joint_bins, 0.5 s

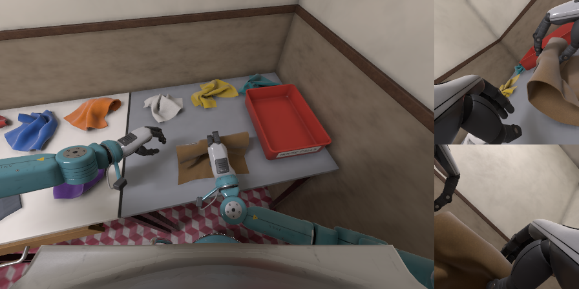R joints 20 17 -72 103 -84 -61 95, 447 17 98, 87 17 -47, 46 9 88, 35, tips 15 10 124, 21 61 126, 4 60 126. L joints 62 72 -95 125 -17 -23 88, 443 195 82, 33 -27 -91, -76 49 -42, 22, tips 15 -28 125, 21 -65 125, 4 -65 126. Torso joints 294. Base. Head 0 57. Camera 143 0 555, 54 0 -84, 0 -100 0

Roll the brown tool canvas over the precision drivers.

122 130 125 125 123 125 133 54 128 128 128 128 128 128 128 128 128 128 128 128 128 128 128 128 59 128 128 128 128 128 128 128 128 128 128 128 128 128 128 128
